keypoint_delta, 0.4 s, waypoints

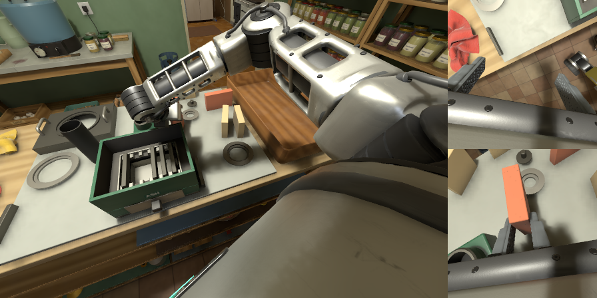R -179 354 446, 1 72 70, 100 0 -1, 24. L -414 183 61, -16 97 20, 91 22 -35, 110. Base. Head -38 50. Camera 472, 0 77 64, 100 0 0

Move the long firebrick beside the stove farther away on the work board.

R506383534486515474436528465 L500500499
